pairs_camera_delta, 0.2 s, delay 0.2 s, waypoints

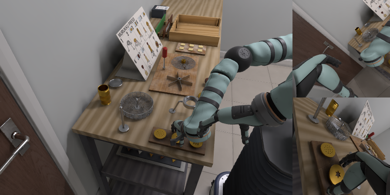R 129 162 824, 2 72 69, -23 -67 71, 63, tips 13 2 104, 20 77 106, 5 77 105. L 181 91 473, 2 73 68, 96 19 -22, 81, tips 13 10 103, 18 -89 104, 3 -90 105. Base. Camera 709, -2 -73 -68

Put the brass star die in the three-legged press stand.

R: position x=+0 y=+1 z=+1 rotation rx=+0.0 ry=-0.1 rz=+0.1 grip=-12 thumb thumb_x=+0 thumb_y=+8 thumb_z=+0 index index_x=+0 index_y=-5 index_z=+0 middle middle_x=+0 middle_y=-6 middle_z=+0 | L: position x=+0 y=+0 z=+0 rotation rx=-0.2 ry=+0.1 rz=+0.0 | base forward=+0 left=+0 turn_left=+0.0
